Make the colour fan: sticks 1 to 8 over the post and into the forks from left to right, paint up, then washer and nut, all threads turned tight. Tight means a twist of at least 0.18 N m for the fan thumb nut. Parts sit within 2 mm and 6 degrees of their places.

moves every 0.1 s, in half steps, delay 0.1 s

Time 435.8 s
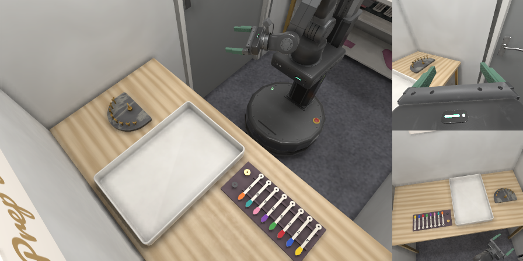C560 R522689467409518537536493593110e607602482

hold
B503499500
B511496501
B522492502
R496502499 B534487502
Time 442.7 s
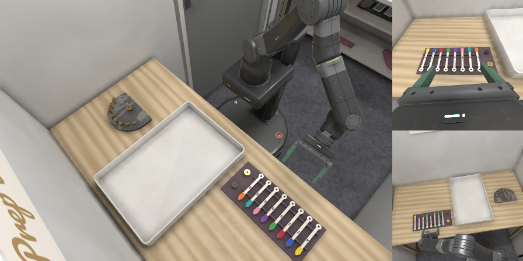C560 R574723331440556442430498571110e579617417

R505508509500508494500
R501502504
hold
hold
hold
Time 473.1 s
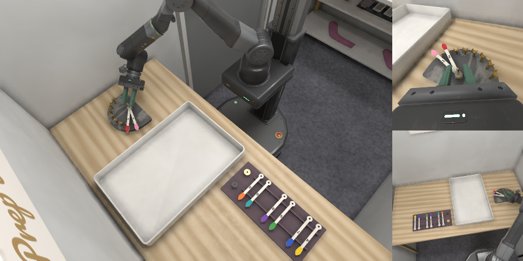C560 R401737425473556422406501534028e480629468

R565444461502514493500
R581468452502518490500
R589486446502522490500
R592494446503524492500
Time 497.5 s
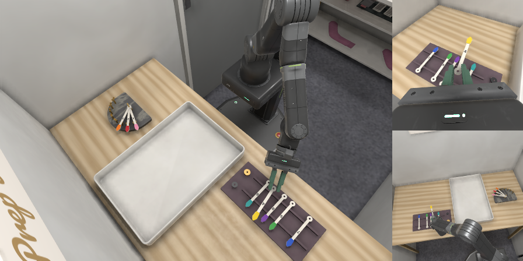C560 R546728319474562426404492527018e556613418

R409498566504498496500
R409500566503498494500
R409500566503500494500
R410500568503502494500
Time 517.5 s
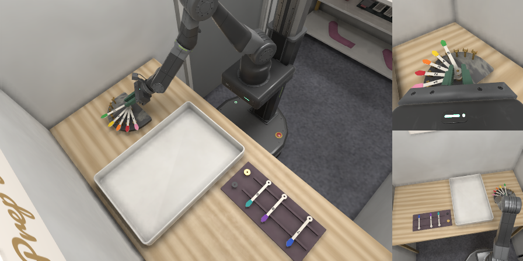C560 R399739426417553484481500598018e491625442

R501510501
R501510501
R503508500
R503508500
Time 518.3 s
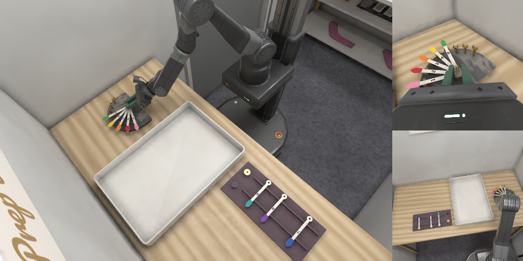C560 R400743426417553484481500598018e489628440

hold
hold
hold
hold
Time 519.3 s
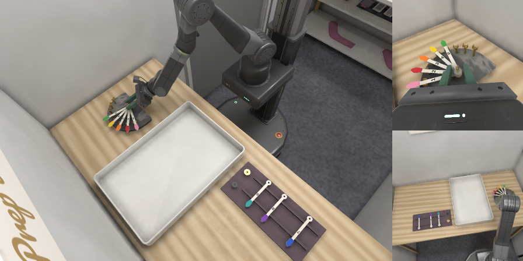C560 R399739426417553484481500598028e493623443

R556434466500496497500
R578454452500494497500
R590476443
R595492441501496499500
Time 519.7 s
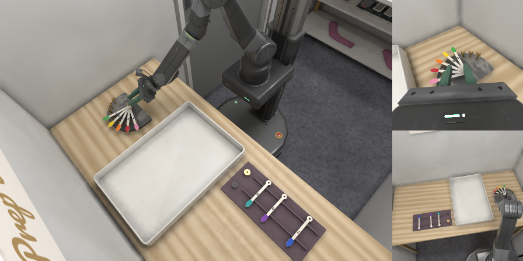C560 R412727418418554482478500598028e508614444

R595498441501496499500
R595500444503496500500
R595500444501496501500
R594498442501494501500
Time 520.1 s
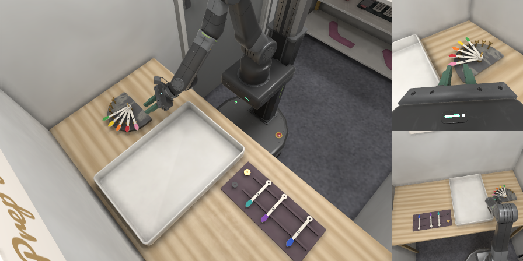C560 R432727406418554481476498597028e519611439

R594498442503494500500
R594500442503494500500
R594500442503492500500
R594500442503492500500
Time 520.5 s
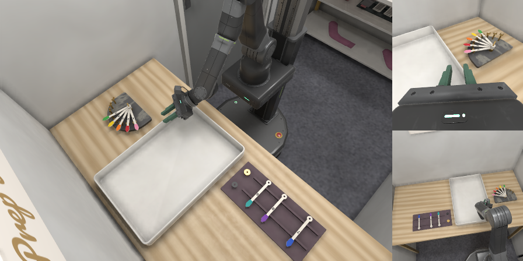C560 R453727393419554478472496596028e529609435

R594500442501492501500
R594500442501492501500
R594500442503492500500
R594498442503492500500
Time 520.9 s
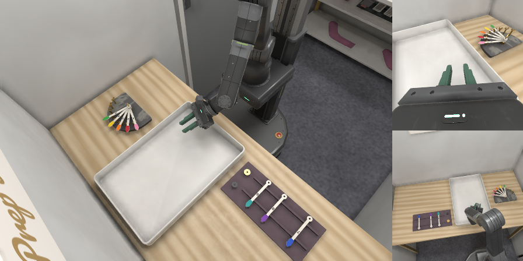C560 R473727380419553475467494594028e538609430

R592498444500494500500
R592500444500494500500
R591500442
R591498442500496500500
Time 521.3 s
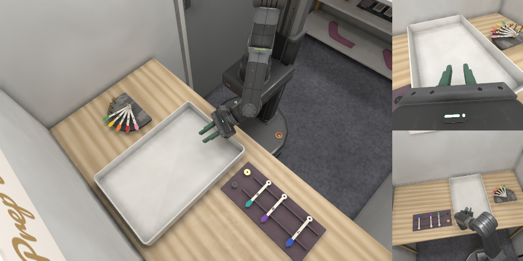C560 R493727368420553472463493592028e547610424

R592500444
R592500444
R592500444499500499500
R592498444499502496500
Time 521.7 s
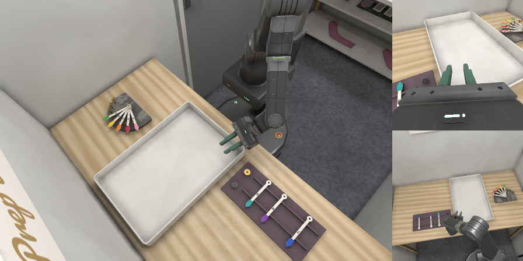C560 R513727355421553471462493592028e557614418

R592500444497502494500
R591506442497504494500
R591512445497504494500
R589522446497504491500
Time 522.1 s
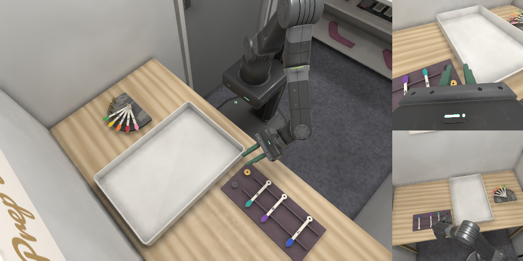C560 R534728342422556473464495593028e566619410

R584534449497502491500
R568552458497500494500
R551562469496498496500
R527560482
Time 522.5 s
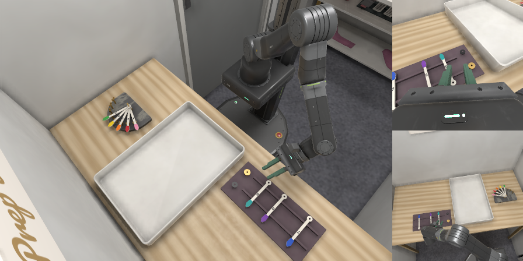C560 R550737332424559473465498594028e574629400

R509548495
R501526501
hold
R500500503
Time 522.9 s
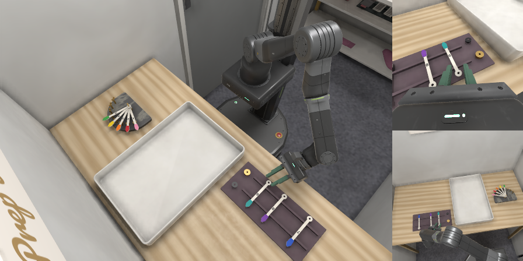C560 R553745330425559472465500594028e576633396

hold
hold
hold
R497498503
hold
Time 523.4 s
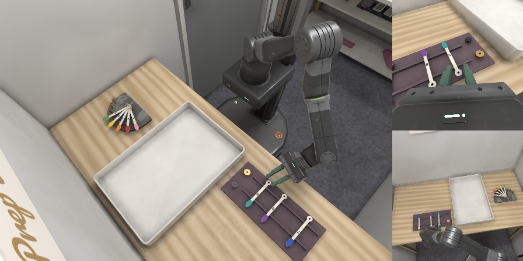C560 R553746330425559472465500594028e576633396

R497498503
hold
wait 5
R499512501
R497524500
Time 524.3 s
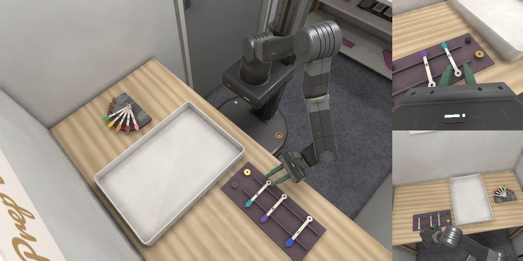C560 R552746330425559472465500594028e576633396

R496526498
R497518500
R499508501
hold
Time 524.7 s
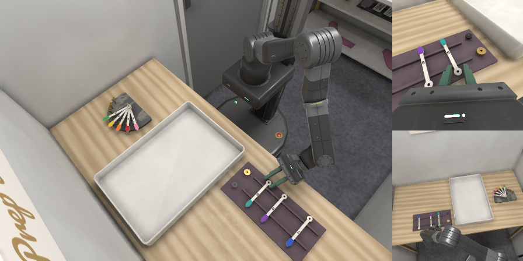C560 R552751330425559472465500594028e576636393

R499498501499500499472
hold
hold
hold
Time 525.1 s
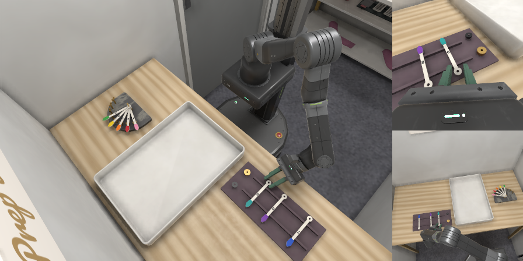C560 R552751330425560471465500594028e576636393

hold
hold
hold
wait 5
R497466503
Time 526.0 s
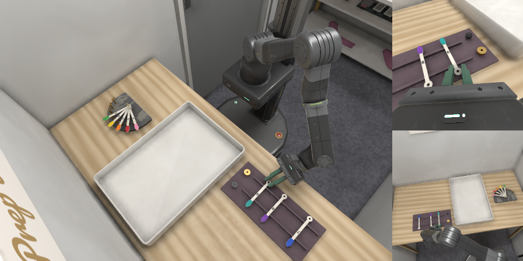C560 R552751330425560471465500594017e576636393

R491434508501502501500
R471416522503502500500
R448420535506502500500
R426434547507504502500
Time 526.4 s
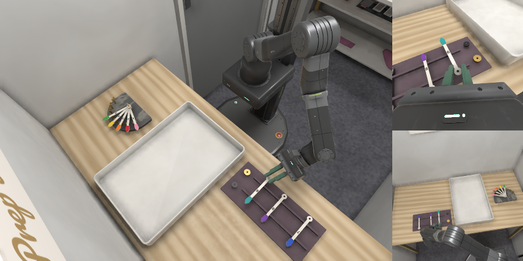C560 R548737332425560473465499594017e570625403

R413454554508504500500
R406470558508504500500
R405480562507506499500
R403490563507508499500
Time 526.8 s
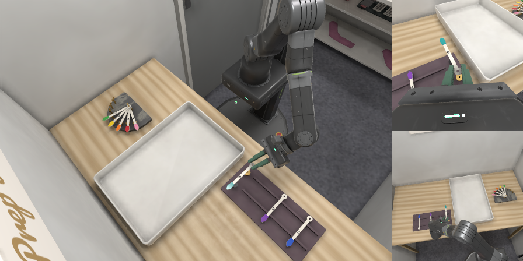C560 R529728344424561479468493594017e559616414

R403496563506508497500
R403498563504508499500
R403498563503508497500
R403498563503510497500
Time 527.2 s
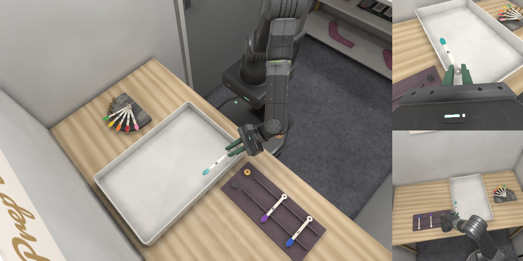C560 R508728357424563485473490596017e549612421

R403498563501512499500
R403498563501512499500
R403498563500514497500
R405498562499514499500
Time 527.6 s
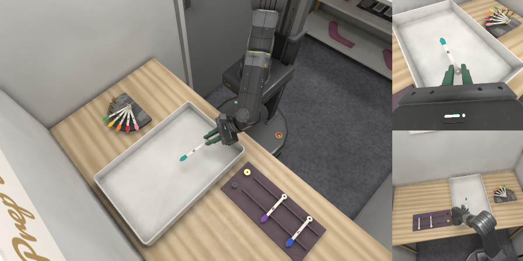C560 R487728371425565493481489598017e539610427

R405500562497514500500
R405498565497514500500
R405498565497512500500
R406498563497512500500
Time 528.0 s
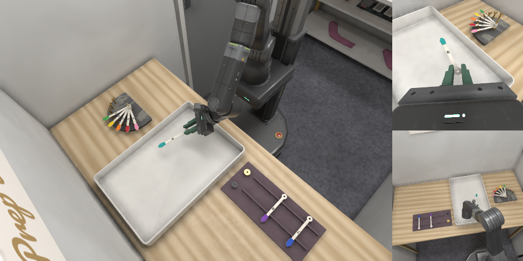C560 R466728384425566499491491599017e530610432

R405498562497512500500
R405498562497512503500
R405498562496512504500
R405498562496510504500
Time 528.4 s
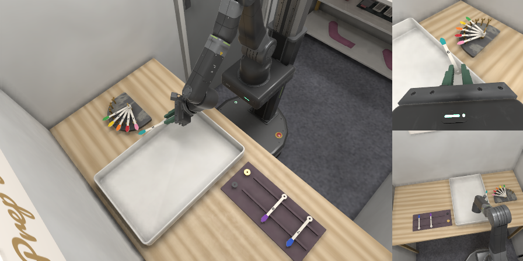C560 R445728398425566504500494600017e520611437

R406498563497510503500
R406496563496510504500
R405498562497508506500
R406500561497508506500
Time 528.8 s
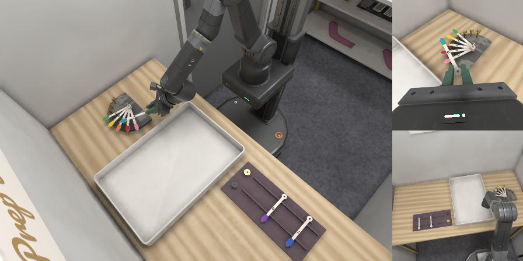C560 R424728411424564508507497600017e510613442

R406502561496508507500
R413510557497508508500
R426522550498510507500
R451532532498508504500
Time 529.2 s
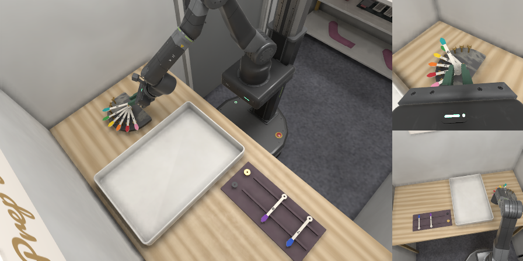C560 R404730424422561511513499599017e498619445

R477536516
R494522505500500503500
hold
hold
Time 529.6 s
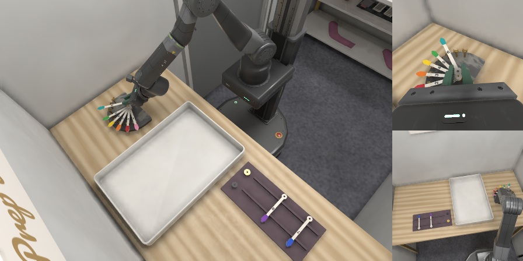C560 R399736427421560513516500599017e493623444

hold
hold
R504500499
R506500497
hold
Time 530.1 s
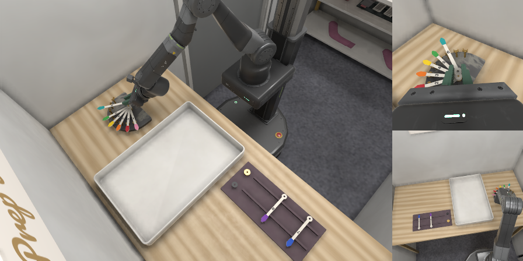C560 R399736427421560513516500599017e493623444

hold
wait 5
R501498501500502500500
R501502501
R503506500
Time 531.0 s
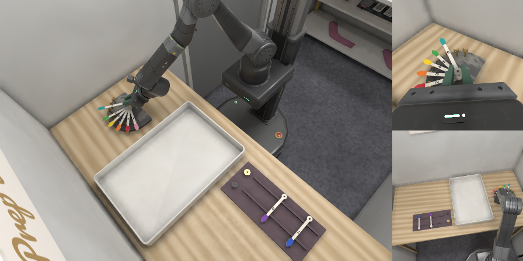C560 R399736427421560513517500599017e493623444

R503510500
R503510500
R503510500
R503508500
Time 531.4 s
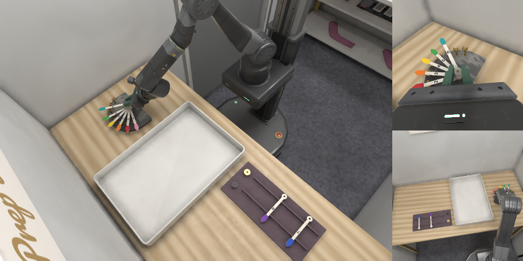C560 R399739427421560513517500599017e492624443

R501508501
R501510501
R501510501
R503510500
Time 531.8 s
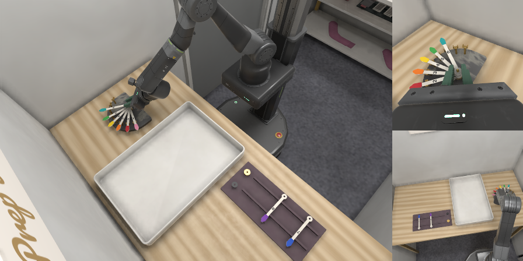C560 R399741427421560513517500599017e491626442

R503508500
hold
hold
hold
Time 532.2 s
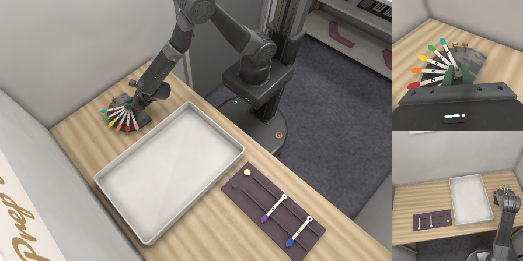C560 R399743427421560513517500599017e490626441

hold
R503498500500500500511
hold
hold
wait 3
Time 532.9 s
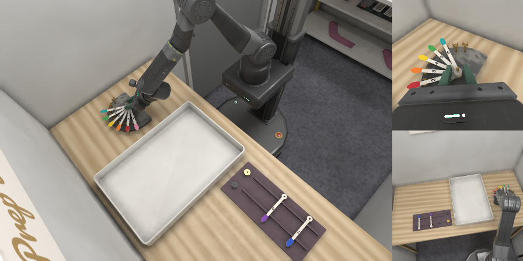C560 R399743427421560513517500599028e490626441

R501468499
R507438496
R532428481501496499500
R558440462503492494500
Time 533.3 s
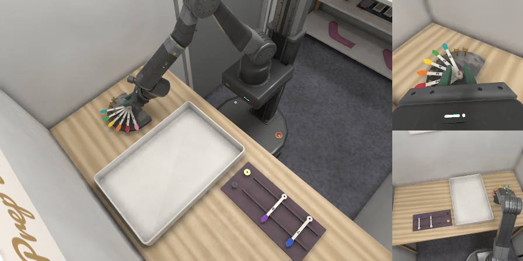C560 R402733425421560513516499599028e497620444

R577460444504490496500
R587478438506488495500
R590492435506488495500
R590498438507490496500
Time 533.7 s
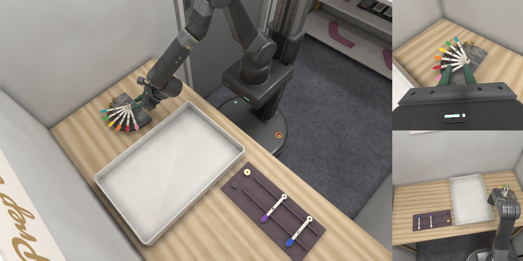C560 R419727412423563509507495600028e509614442

R590500438507490496500
R591500436507490496500
R590498438509488497500
R591500439509488497500
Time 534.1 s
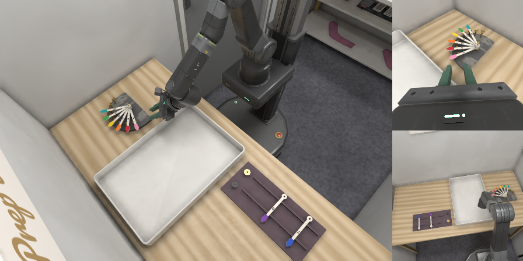C560 R439727398423564507499489599028e518612436

R590500438507488499500
R590500438507488499500
R590500438508486500500
R590498438507486502500
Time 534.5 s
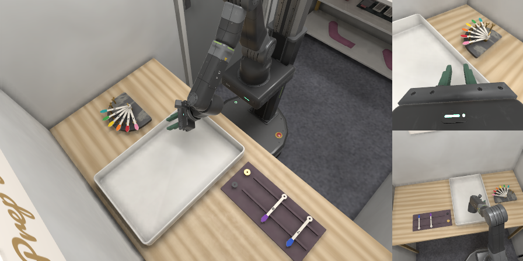C560 R458727385423564503490483598028e527611430

R590498438506486500500
R588498439506486500500
R588500439506486503500
R588500439504488504500
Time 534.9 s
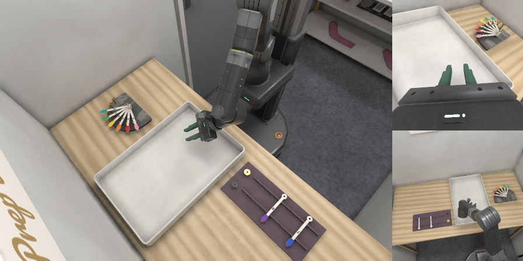C560 R477727371422563498480478596028e536612424

R590500438503488503500
R588498439503488503500
R588500439503488503500
R588500439501490504500
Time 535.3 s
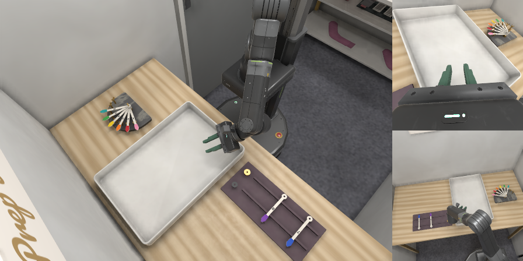C560 R496727357421561493473475593028e546615417

R588498439498490504500
R588498439498490504500
R588498439498492504500
R590500441497494503500
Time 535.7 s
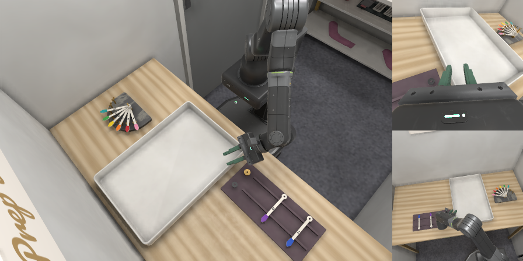C560 R516727343419558488468474591028e555619409

R590498441496496501500
R587498441494496503500
R587498441494496503500
R588498439493498501500
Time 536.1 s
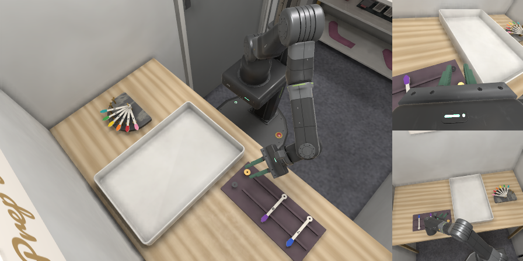C560 R535727330419556483465476591028e566625402

R588498439492498500500
R588500439490498501500
R588500439489500500500
R590500441489502497500
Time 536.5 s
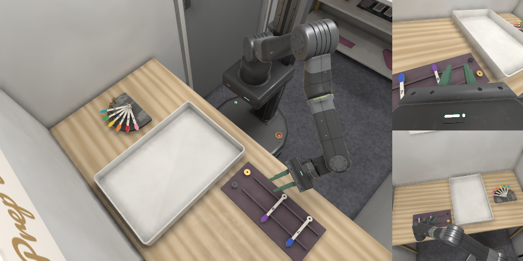C560 R555727316418554479465483592028e576634395

R588504442489502497500
R587510441486502497500
R587522441485500495500
R581534443486500494500
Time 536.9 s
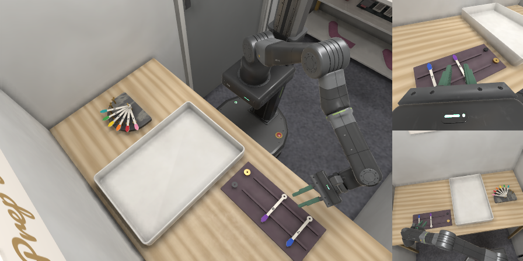C560 R574730303420554476467492594028e586646388

R567550454489498494500
R549562468490498495500
R527558482
R509548495497498500500
